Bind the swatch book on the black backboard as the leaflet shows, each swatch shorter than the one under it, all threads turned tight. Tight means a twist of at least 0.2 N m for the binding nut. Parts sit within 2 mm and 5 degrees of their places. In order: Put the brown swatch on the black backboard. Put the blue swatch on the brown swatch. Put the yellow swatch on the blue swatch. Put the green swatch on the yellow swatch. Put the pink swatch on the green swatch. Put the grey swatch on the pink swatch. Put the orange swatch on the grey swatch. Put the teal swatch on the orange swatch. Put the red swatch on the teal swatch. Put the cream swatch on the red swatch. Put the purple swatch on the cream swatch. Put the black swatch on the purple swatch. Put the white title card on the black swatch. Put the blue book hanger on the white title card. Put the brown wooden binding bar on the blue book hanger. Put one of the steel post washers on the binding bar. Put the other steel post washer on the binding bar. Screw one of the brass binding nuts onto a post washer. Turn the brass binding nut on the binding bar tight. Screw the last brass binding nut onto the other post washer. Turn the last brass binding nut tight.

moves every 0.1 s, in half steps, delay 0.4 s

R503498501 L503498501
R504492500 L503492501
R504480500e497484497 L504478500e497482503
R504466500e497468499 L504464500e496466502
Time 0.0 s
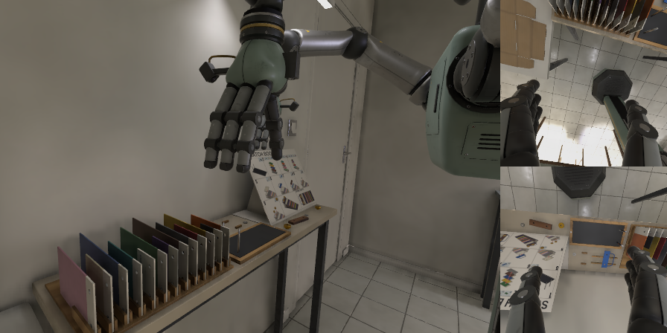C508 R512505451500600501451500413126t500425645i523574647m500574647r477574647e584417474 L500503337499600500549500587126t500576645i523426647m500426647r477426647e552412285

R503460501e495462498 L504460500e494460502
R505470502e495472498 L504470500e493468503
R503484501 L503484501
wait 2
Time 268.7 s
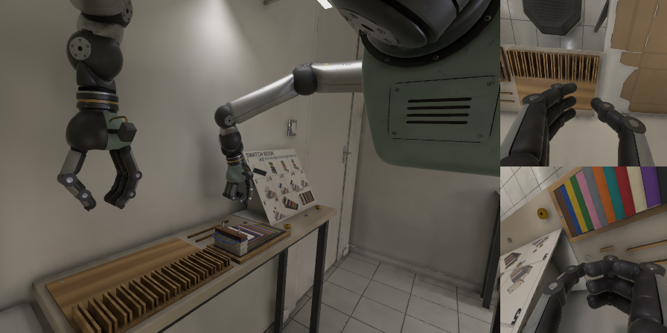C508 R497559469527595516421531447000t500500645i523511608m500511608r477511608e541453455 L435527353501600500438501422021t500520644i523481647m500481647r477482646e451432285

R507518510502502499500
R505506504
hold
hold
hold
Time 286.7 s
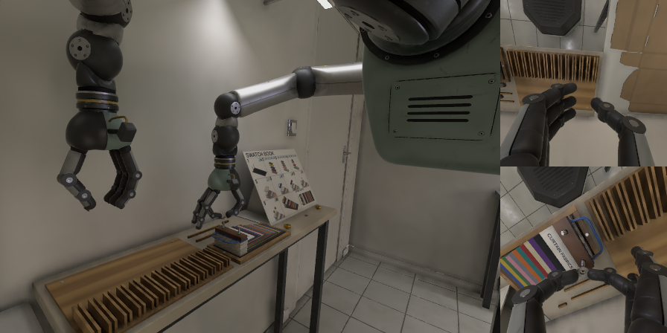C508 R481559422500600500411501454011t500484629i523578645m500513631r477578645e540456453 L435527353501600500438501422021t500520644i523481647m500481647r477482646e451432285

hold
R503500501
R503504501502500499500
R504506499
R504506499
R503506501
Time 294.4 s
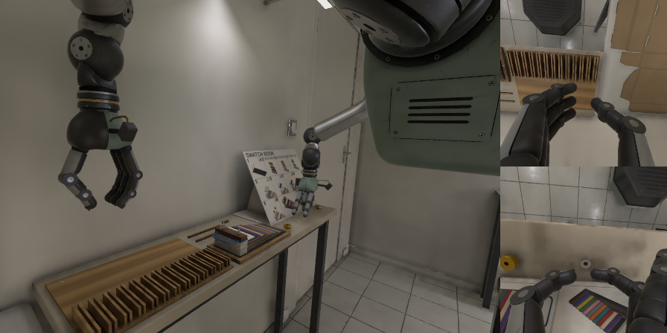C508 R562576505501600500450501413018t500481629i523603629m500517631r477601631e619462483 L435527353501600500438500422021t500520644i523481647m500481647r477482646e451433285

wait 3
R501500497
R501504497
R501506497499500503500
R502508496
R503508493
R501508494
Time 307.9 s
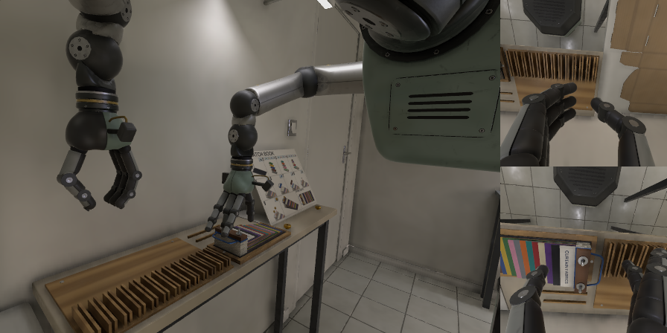C508 R493557412500600500451500413122t500431647i523599632m500570648r477602629e543454456 L435527353501600500438501422021t500520644i523481647m500481647r477482646e450432285

R512490514500486500500t500508500m500492500
R517486525500476500500t500510500m500490500e513476513
R521486532501468502500t500502500i500504497m500496501r500499501e519474518
R523490538501466502500t500497500i500504496m500501500r500500499
R525496537500464500500t500499499m500499499r500500499
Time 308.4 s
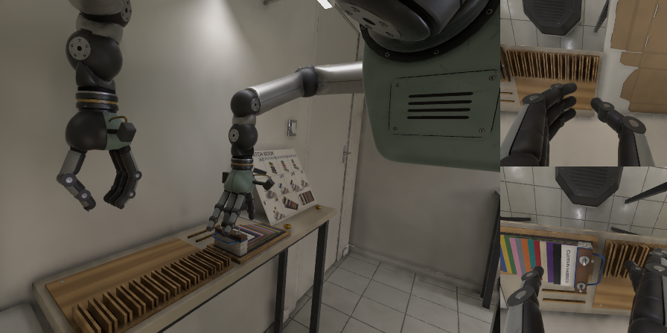C508 R493557413500600500454500411124t500429645i523598633m500570647r477602629e543454457 L435527353501600500438501422021t500520644i523481647m500481647r477482646e450432285

R523498538500462500500t500503499m500497499r500501499
R523498535500462500500
R523498535500464500500t500504501m500496501
R523498538500464500500t500507502i500497503m500489502r500497503
R523498538500464500500t500501500i500501500m500501500r500499501
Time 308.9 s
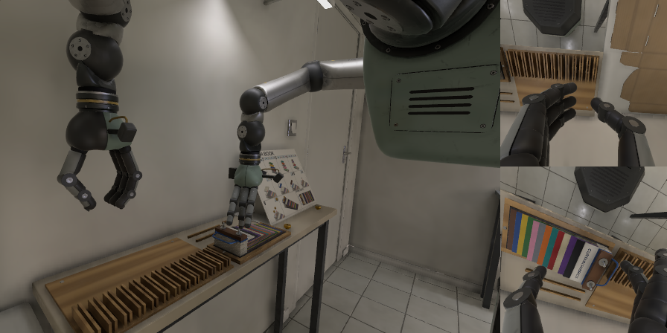C508 R499555422499600500484500401114t500432645i523601630m500564647r477602629e549448462 L435527353501600500438501422021t500520644i523481647m500481647r477482646e450431285

R523500535500464500500t500502500i500499501m500495500r500499501
R522498536500464500500t500498499i500501499m500505499r500501499e521484510
R523498538500464500500
R523498535500464500500
R525498537501462502500
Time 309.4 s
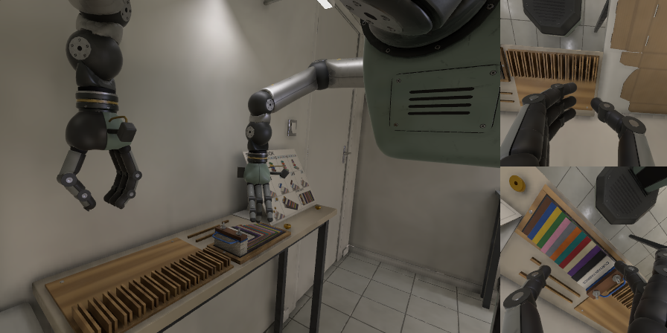C508 R504555432500600500519500402101t500439646i523602630m500557648r477602630e556445468 L435527353501600500438501422021t500520644i523481647m500481647r477482646e450431285

R525500537500464500500
R522502536500464500500
R520512533500468500500
R519524528500472500500
R516538523500476500500e514536514
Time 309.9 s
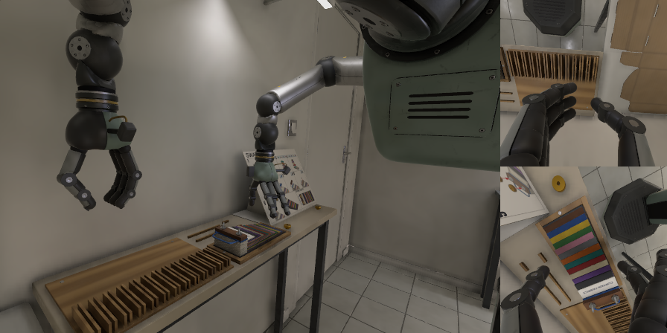C508 R510555442500600500552500414106t500437645i523602629m500561647r477602629e564442471 L435527353501600500438501422021t500520644i523481647m500481647r477482646e451432285

R515544522501478502500
R513538515501484502500
R509524511500490500500e502526503
R506512506500494500500
hold
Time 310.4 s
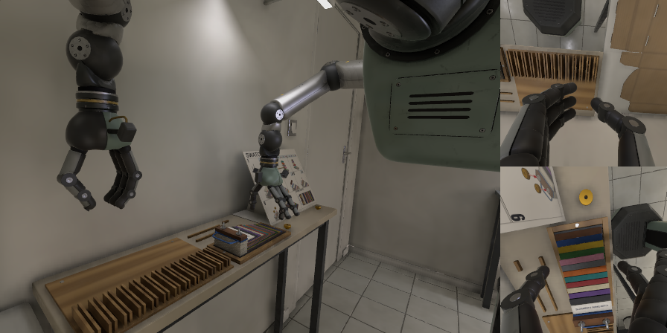C508 R515561450500600499573499432106t500437645i523602629m500561647r477603629e569444475 L435527353501600500438501422021t500520644i523481647m500481647r477482646e450432285

R502498499
hold
hold
hold
hold
hold
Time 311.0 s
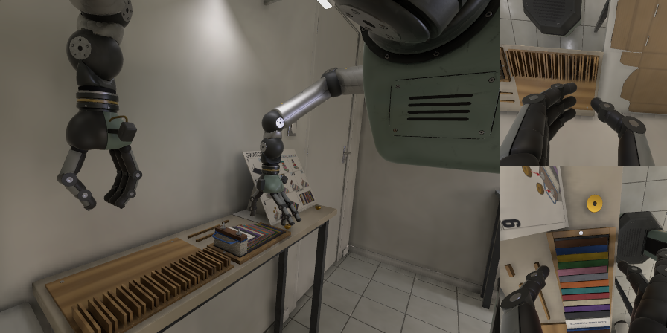C508 R516566452500600500578500438106t500437645i523602629m500561647r477603629e571450476 L435527353501600500438501422021t500520644i523481647m500481647r477482646e451432285

hold
R495506489e492520498
R485514478e486534497
R478522471e473538489
R477526470e464528483
R484524477
R493516490
R503508498
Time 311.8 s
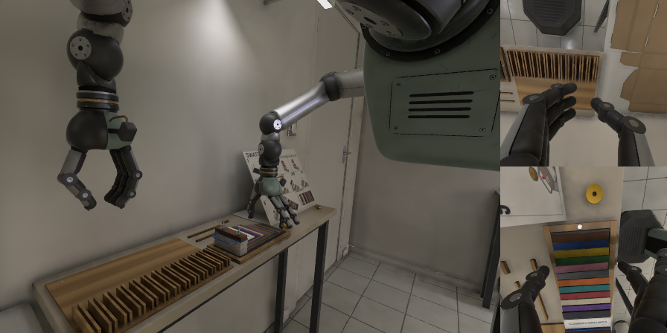C508 R514568449500600500578500437106t500437645i523602629m500561647r477603629e569453476 L435527353501600500438501422021t500520644i523481647m500481647r477482646e450432285

hold
R503500501
hold
hold
R503502501
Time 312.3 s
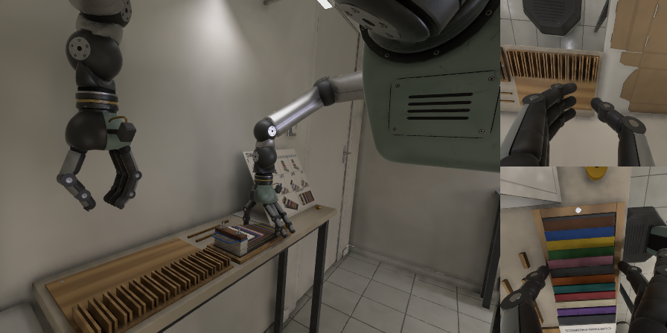C508 R510573445500600500578500437107t500437645i523602629m500561647r477603629e564458473 L435527353501600500438501422021t500520644i523481647m500481647r477482646e451432285

R503506501t500504500m500499500
Rt500507500m500496500
Rt500506500
Rt500499500m500496500
Rt500499500m500498500
Rt500504501i500497502m500492501r500497503
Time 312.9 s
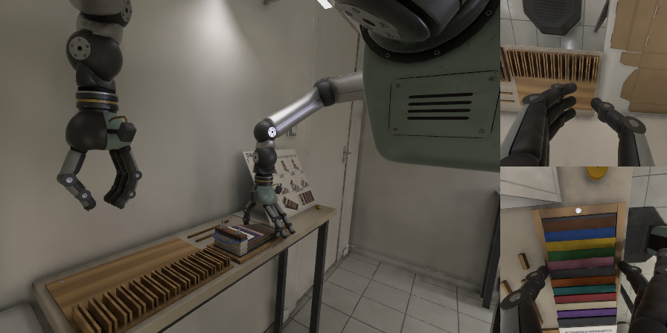C508 R510574445500600500578500437106t500437645i523602629m500561647r477603629e564459473 L435527353501600500438501422021t500520644i523481647m500481647r477482646e451432285

Rt500511501i500494505m500484501r500494505
Rt500513501i500494505m500482501
Rt500513501i500494505m500483500r500494505
Ri500494505m500483500r500494505
Ri500493505r500493505
Ri500493504r500493505
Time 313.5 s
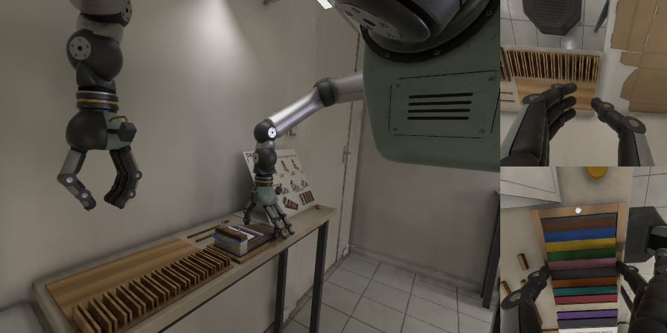C508 R510574445500600500578500437096t500441645i523600631m500554647r477601631e564459473 L435527353501600500438501422021t500520644i523481647m500481647r477482646e451432285

Rt500509500i500496503m500488500r500497502
Rt500503500i500502499m500496500r500502498
Rt500499500i500505497m500501500r500505497
hold
Rt500499500
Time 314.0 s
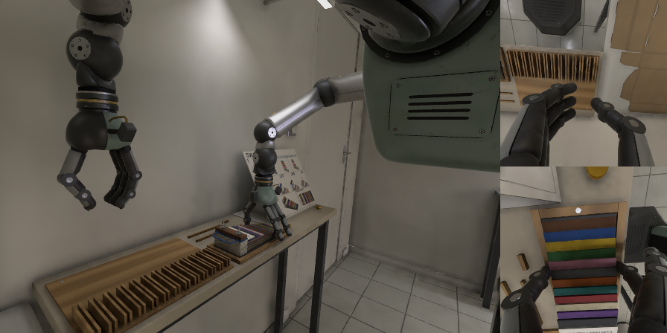C508 R510574445500600500578500437095t500442645i523590639m500554647r477591639e564459473 L435527353501600500438501422021t500520644i523481647m500481647r477482646e451432285

Rt500499500m500501500
Rt500497500m500503500
Rt500495500m500504500
Rt500496500
Rt500499500i500505496r500504497
Ri500507495m500502500r500506495
Ri500507494r500506495
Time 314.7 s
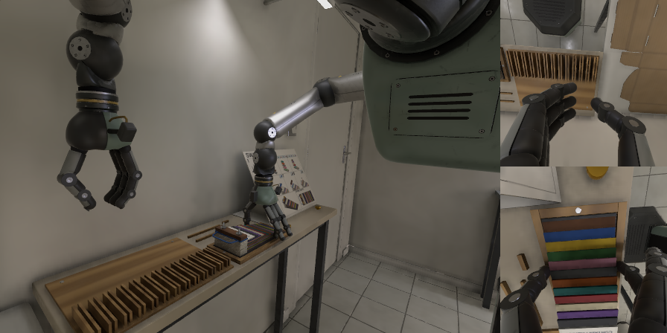C508 R510574445500600500578500437100t500439645i523594636m500557647r477595636e564459473 L435527353501600500438501422021t500520644i523481647m500481647r477482646e451432285

Ri500505496r500504496
Ri500503497r500503497
Rr500503497
hold
Ri500502498
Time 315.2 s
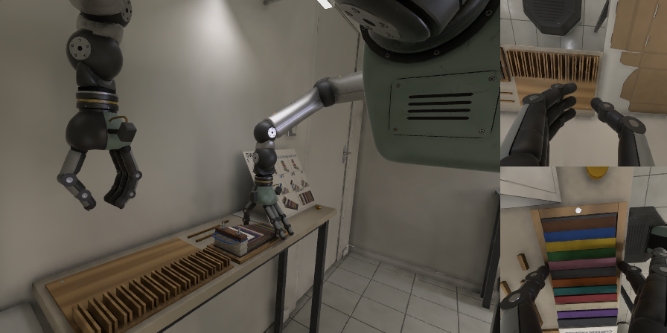C508 R510574445500600500578500437106t500437645i523599632m500561647r477599633e564459473 L435527353501600500438501422021t500520644i523481647m500481647r477482646e451432285

Ri500502498
hold
R503498501
R503492501r500504496
R504482502i500505495
R513472513
R522466526
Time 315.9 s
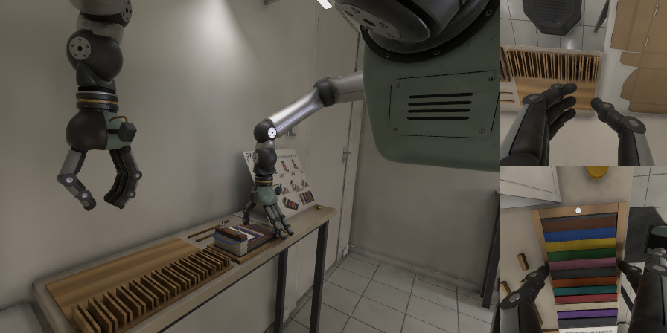C508 R510574445500600500578500437107t500437645i523598633m500561647r477599632e564459473 L435527353501600500438501422021t500520644i523481647m500481647r477482646e451432285

R527470530
R525478527
R516488516
hold
hold
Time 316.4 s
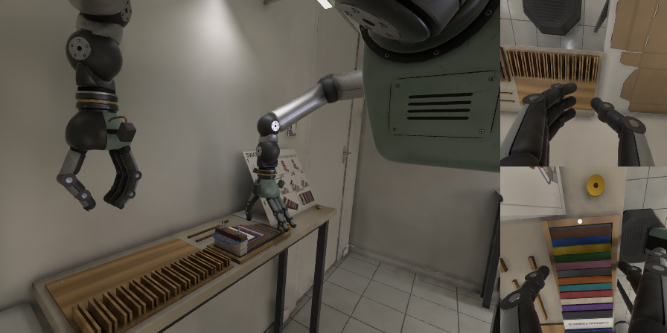C508 R513568449500600500578500437107t500437645i523598633m500561647r477599632e568455475 L435527353501600500438501422021t500520644i523481647m500481647r477482646e451432285

hold
hold
hold
hold
R507494503500496500500t500504500m500498500r500503497
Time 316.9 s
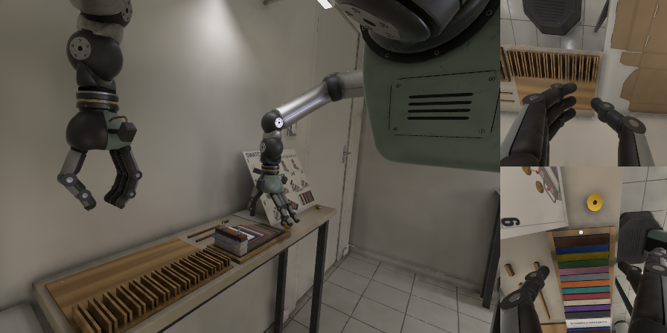C508 R516566452500600500578500437107t500437645i523598633m500561647r477599632e572453477 L435527353501600500438501422021t500520644i523481647m500481647r477482646e451432285

R510488508500490500500t500507500m500494500
R515482512501482502500t500510500m500491500
R522482514501476502500t500510500m500489500
R526488517500472500500t500508500m500489500
R524496515500472500500t500506500m500489500
R523500516500472500500t500505500m500489500
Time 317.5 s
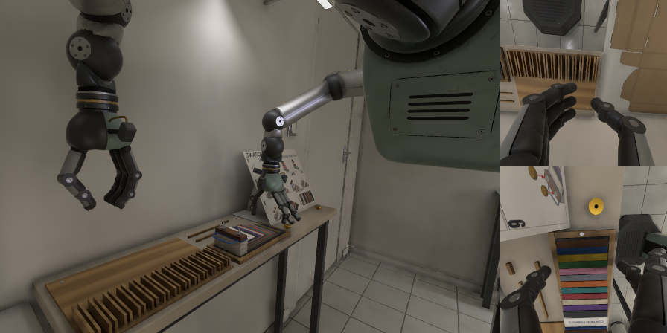C508 R517565453500600500581500442100t500441645i523598633m500558647r477599633e573452477 L435527353501600500438501422021t500520644i523481647m500481647r477482646e451432285

R523498516500472500500t500506500m500489500e526508509
R523498516500472500500t500508500m500489500e526508509
R526500517500472500500t500509500m500488500e524502508
R526500517500472500500t500509500m500488500e521498505
R526498517500472500500t500508500m500494500e523504506
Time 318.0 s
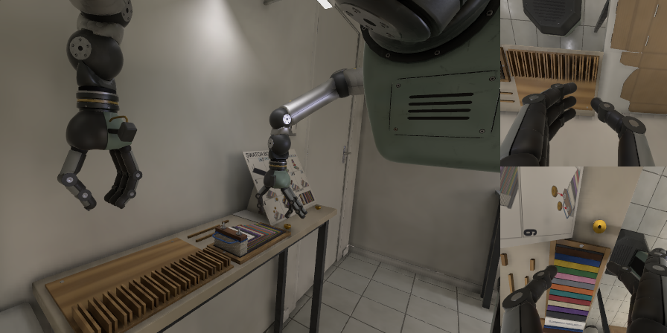C508 R523563457500600500594500465074t500450645i523598633m500542647r477599633e579449479 L435527353501600500438501422021t500520644i523481647m500481647r477482646e451432285

R523496516500472500500t500509500m500495500e526514507
R523500516500472500500t500511500
R523504516501474502500t500502500m500497499
R520510515501474502500t500506499i500503497m500488497r500503498
R518526512500478500500t500502500i500505496m500500499r500504496e512520504
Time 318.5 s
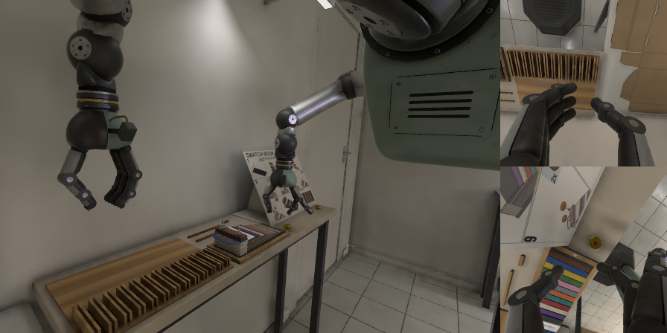C508 R529563462500600500600500491049t500461645i523598633m500528647r477599633e587450482 L435527353501600500438501422021t500520644i523481647m500481647r477482646e450432285

R517538510500482500500t500505500e512538504
R514534507500486500500t500505500m500506501
R509524506500492500500t500507499i500502498m500492498r500499501
R506512501500496500500t500501500i500502498m500501501r500501500
Rt500501500
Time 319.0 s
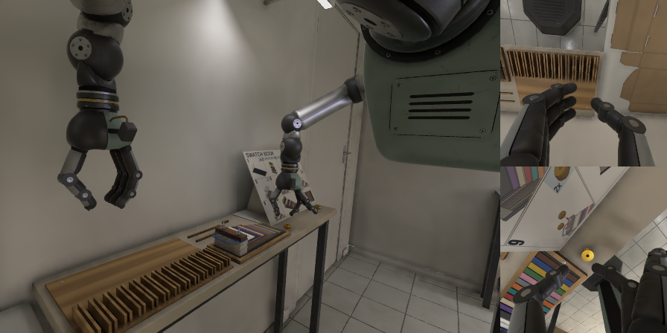C508 R534567466500600500599500515035t500468645i523598633m500521645r477601631e593453483 L435527353501600500438501422021t500520644i523481647m500481647r477482646e451432285

R502498499i500503497
hold
Rr500501499
Ri500504497
R501498497r500502498
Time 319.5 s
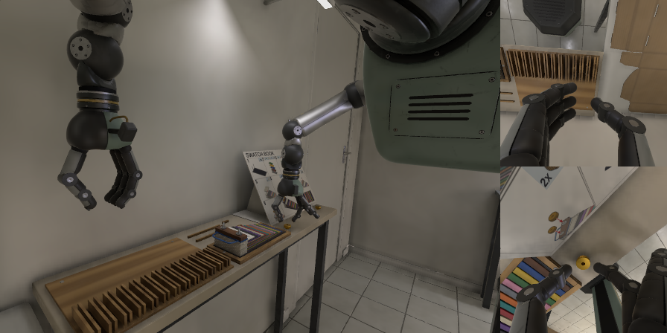C508 R536572467500600500598500521033t500473645i523600631m500524647r477602630e594458483 L435527353501600500438501422021t500520644i523481647m500481647r477482646e451432285

Ri500502498
hold
hold
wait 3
R502500499500502500500
R501504497500504500500
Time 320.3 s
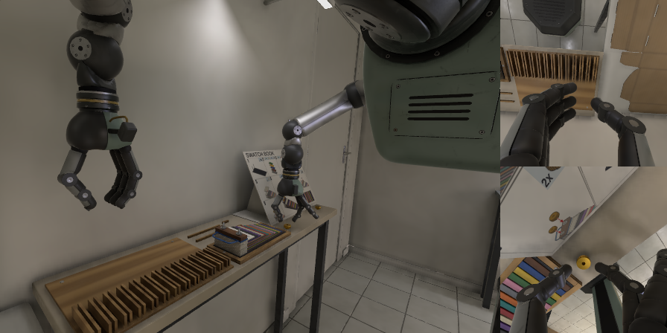C508 R536572467500600500598500521034t500473645i523603629m500525647r477601631e594458483 L435527353501600500438501422021t500520644i523481647m500481647r477482646e451432285

R501508497500506500500
R501510497501508502500
R502508496501508502500
R503508498502508499500
R503510498502508499500
R502510496500506500500
R502510499
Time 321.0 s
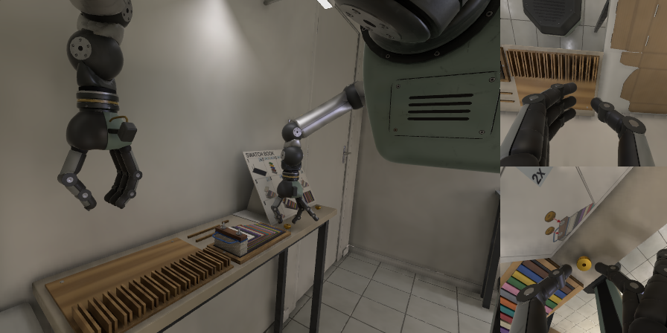C508 R535574466500600500599500516035t500473645i523603629m500525647r477601631e594459483 L435527353501600500438501422021t500520644i523481647m500481647r477482646e451432285

R502508499
R502510499
R502510499
R502510499
R502498499
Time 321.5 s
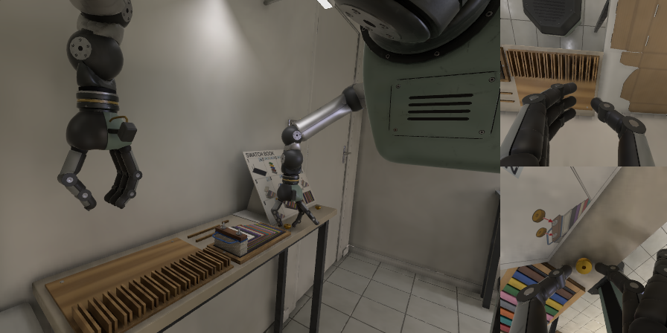C508 R535577466500600500599500511035t500473645i523603629m500525647r477601631e593461483 L435527353501600500438501422021t500520644i523481647m500481647r477482646e451432285

hold
hold
hold
hold
hold
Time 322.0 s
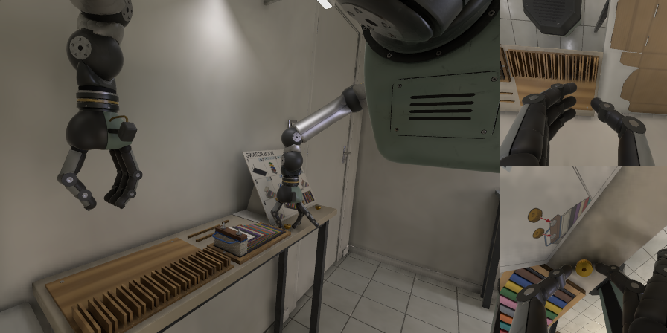C508 R535578466500600500599500511035t500473645i523603629m500525647r477601631e593462483 L435527353501600500438501422021t500520644i523481647m500481647r477482646e451432285

hold
Rt500501500m500498500r500502498
Rt500505500m500494500
Rt500508500m500491500
Rt500510500m500495500
Rt500505500m500495500
Rt500500499m500498499
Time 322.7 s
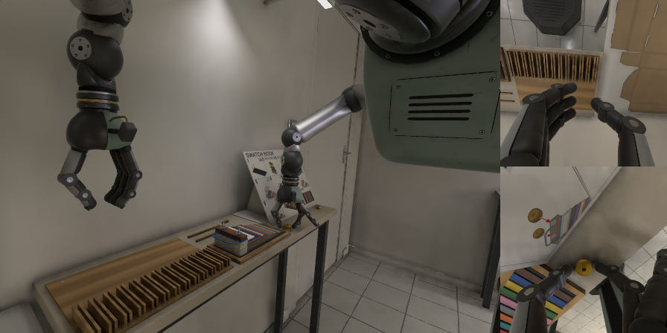C508 R535578466500600500599500511034t500473645i523603629m500525647r477601631e593462483 L435527353501600500438501422021t500520644i523481647m500481647r477482646e451432285

Rt500507497i500497503m500484494r500501499
Rt500517493i500494505m500471487r500498502
Rt500523489i500494505m500465481r500495504
Ri500494505m500467482r500493505
Rt500524489i500494505m500467482r500493505
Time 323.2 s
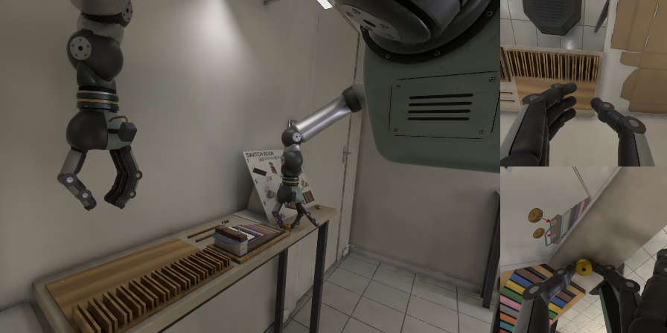C508 R535578466500600500599500511023t500479645i523603629m500519647r477600631e593462483 L435527353501600500438501422021t500520644i523481647m500481647r477482646e451432285

Rt500523490i500494505r500493505
Ri500493505r500493504
R503496501r500493504
R503488501
R502476499i500498501r500494503
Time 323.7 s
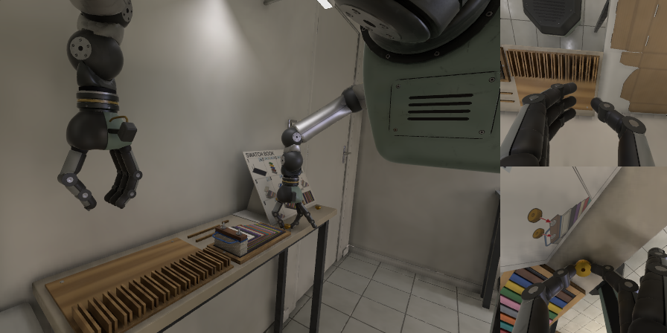C508 R535578466500600500599500511018t500480644i523595636m500517646r477592637e593462483 L435527353501600500438501422021t500520644i523481647m500481647r477482646e451432285

R496456493500494500500i500498501r500494503
R489432488500486500500
R481412482500476500500i500497502r500495502
R476404478500470500500
R473418475499466498500
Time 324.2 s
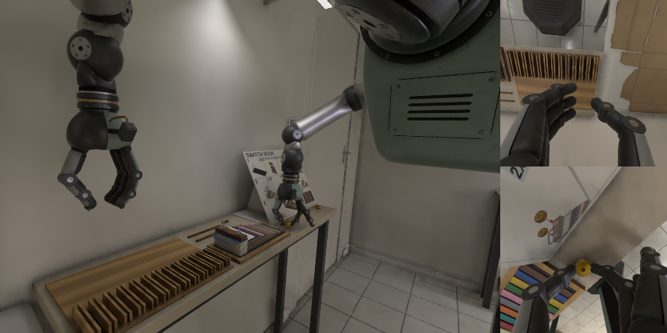C508 R535574466500600500599500511018t500480644i523588640m500517646r477583643e594460483 L435527353501600500438501422021t500520644i523481647m500481647r477482646e451432285

R471438474499464498500e463458488
R469464472500462500500
R469486472500462500500
R469498472500462500500
R469500472500462500500
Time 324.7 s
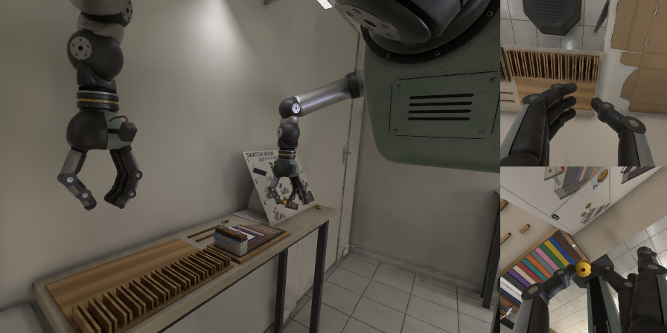C508 R529552461500600500593500537018t500480644i523585642m500517646r477578645e592449482 L435527353501600500438501422021t500520644i523481647m500481647r477482646e451432285

R468500471500462500500
R468498471500462500500
R469498472500462500500
R471498471498462501500
R471498471498462501500
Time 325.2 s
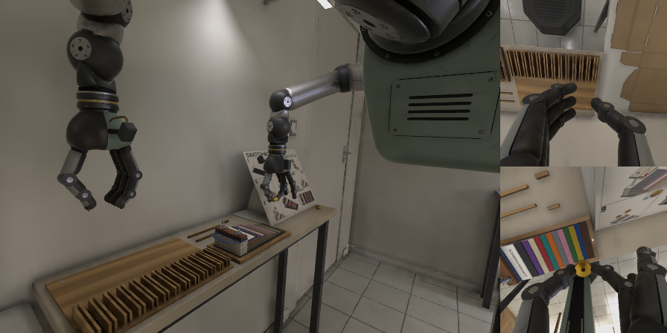C508 R520549453500600500574500567018t500480644i523585643m500517646r477577645e581445479 L435527353501600500438501422021t500520644i523481647m500481647r477482646e451432285

R469498472501462502500
R469500472501462502500
R469500472500462500500
R471498471500462500500
R471498471498462501500e459490472
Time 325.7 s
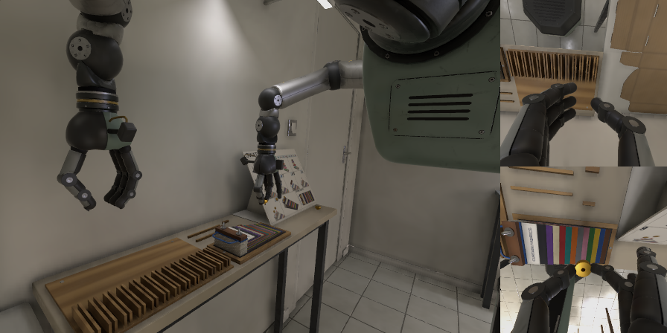C508 R511549446500600500545500590018t500480644i523585643m500517646r477577645e570444475 L435527353501600500438501422021t500520644i523481647m500481647r477482646e451432285

R470498474498462501500e462490472
R470498474501462502500
R469498472501460502500
R469498472500460500500
R469498472498462501500
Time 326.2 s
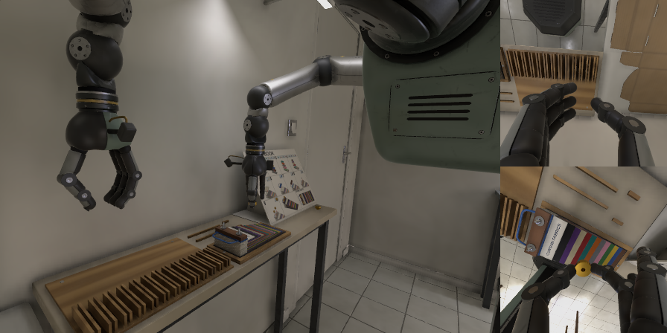C508 R501550438500600500509500600018t500480644i523585643m500517646r477577645e560442469 L435527353501600500438501422021t500520644i523481647m500481647r477482646e451432285

R469498472498462501500
R472498473500462500500
R471500471501462502500
R469502472501462502500
R473502475500464500500
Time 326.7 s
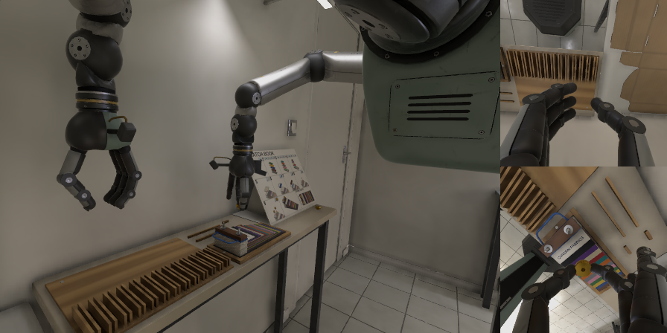C508 R492550431500600500472500596018t500480644i523585643m500517646r477577645e550440461 L435527353501600500438501422021t500520644i523481647m500481647r477482646e451432285

R478502478498470501500e472494466
R486502486498480501500e480486470
R494500494500490500500
hold
hold
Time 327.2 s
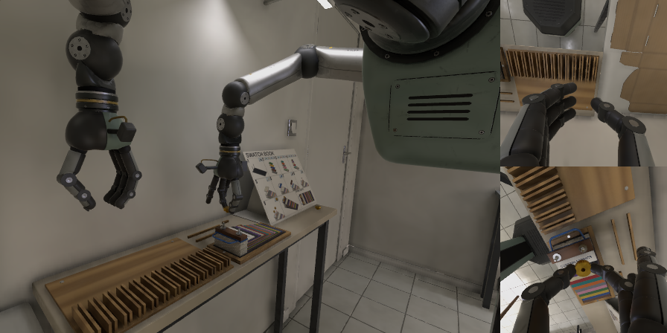C508 R483550423500600500441500581018t500480644i523585643m500517646r477577645e541440452 L435527353501600500438501422021t500520644i523481647m500481647r477482646e451432285

hold
R504498499
hold
hold
hold
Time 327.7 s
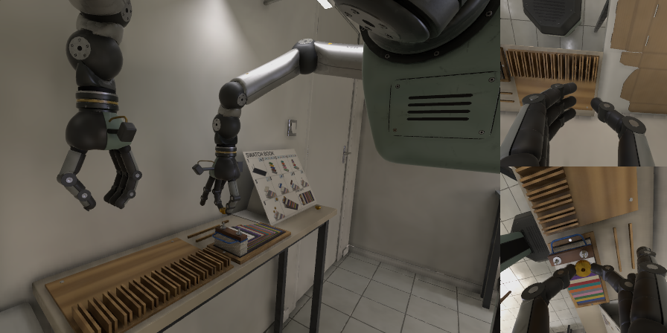C508 R482551422501600500435500576018t500480644i523585643m500517646r477577645e539437448 L435527353501600500438501422021t500520644i523481647m500481647r477482646e451432285

hold
R503498501
hold
hold
R506498501
hold
R503498501
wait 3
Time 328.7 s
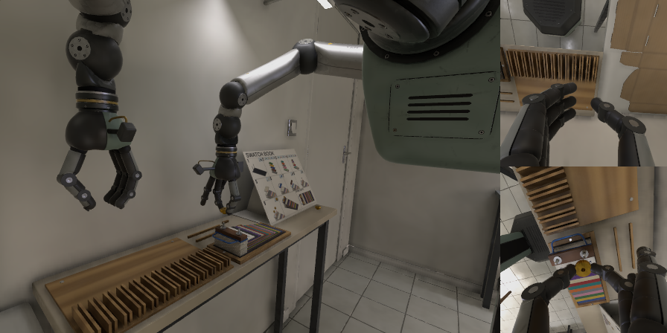C508 R482551422501600500435500576018t500480644i523585643m500517646r477577645e539437449 L435527353501600500438501422021t500520644i523481647m500481647r477482646e451432285

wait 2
R503508501
R503518501501498502500
R500522500
R500520500e493508493
R503512501
R503502501
hold
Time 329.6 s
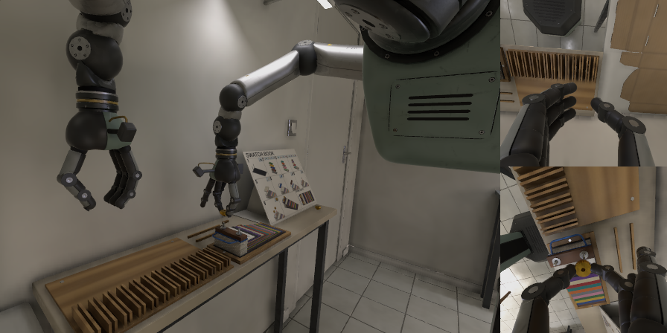C508 R482553422500600500435500576018t500480644i523585643m500517646r477577645e539439448 L435527353501600500438501422021t500520644i523481647m500481647r477482646e451432285

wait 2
R503502501498500501500
R502506499
R503508501
R503508501
R503508501
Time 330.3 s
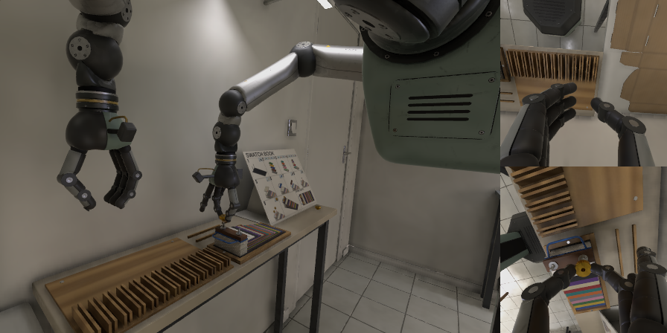C508 R482556422500600500435500576018t500480644i523585643m500517646r477577645e537440447 L435527353501600500438501422021t500520644i523481647m500481647r477482646e451432285

R503510498
R504510499
R503508501
R503508501
R503498501
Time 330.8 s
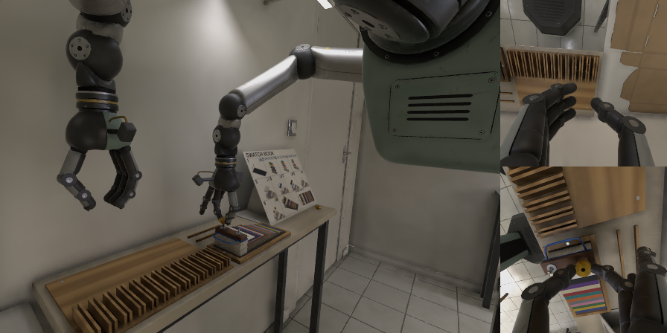C508 R481558422500600500435500576018t500480644i523585643m500517646r477577645e537442448 L435527353501600500438501422021t500520644i523481647m500481647r477482646e451432285

hold
hold
hold
hold
hold
